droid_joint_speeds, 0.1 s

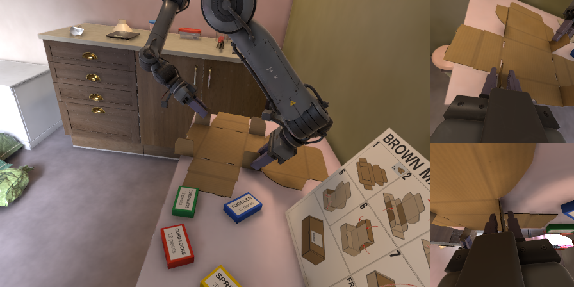R joints 26 -2 0 24 -50 -78 48, 338 -128 40, -54 17 -83, -4 -98 -17, 26. L joints -20 21 -82 67 67 -2 50, 123 116 55, 81 -13 -56, -5 -99 16, 26. Torso joints 698. Base. Camera 281 -773 474, -10 85 -52, 98 17 10

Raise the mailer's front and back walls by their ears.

[0.01, -0.01, -0.01, -0.02, 0.03, 0.01, -0.02, 0.73, 0.00, -0.39, 0.21, -0.87, 0.00, 0.48, 0.55, 0.72, 0.001, 0.000, 0.000, 0.00]
